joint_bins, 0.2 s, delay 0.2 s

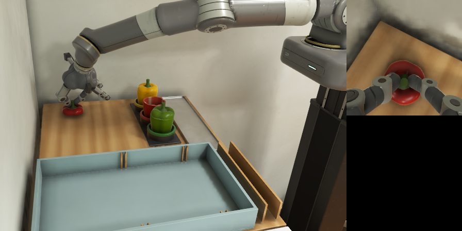R joints -5 88 -56 50 34 47 115, 811 -332 50, 21 -45 -87, -91 -42 0, 9, tips 0 -18 176, 30 125 157, 0 15 179, -30 125 157. Torso joints 880. Camera 835 862 596, -29 -84 -45, -95 29 7

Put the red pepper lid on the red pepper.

125 119 128 137 126 130 123 0 128 129 127 128 125 130 128 128 128 128 125 131 128
